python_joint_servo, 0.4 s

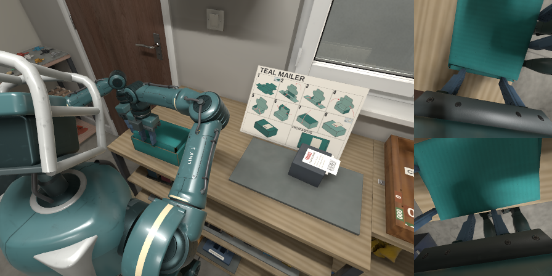R joints 115 -2 -105 83 119 -80 83, 397 90 107, -2 0 -100, -6 -100 0, 36. L joints 79 46 -64 97 93 -99 -43, 476 193 88, -1 -22 -98, -100 6 0, 75. Torso joints 257. Base. Camera -87 -375 701, 66 30 -69, 39 -92 -2
right.servo_j([2.016, -0.041, -1.824, 1.446, 2.079, -1.388, 1.440])
right.gripper.move(0.036)
left.servo_j([1.371, 0.800, -1.115, 1.690, 1.626, -1.735, -0.746])
left.gripper.move(0.075)
torso.move(0.257)
base.move(0.000, 0.000, 0.000)

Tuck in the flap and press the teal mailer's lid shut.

right.servo_j([2.046, -0.044, -1.782, 1.354, 2.103, -1.474, 1.383])
left.servo_j([1.349, 0.796, -1.136, 1.691, 1.602, -1.718, -0.750])
left.gripper.move(0.076)
torso.move(0.256)
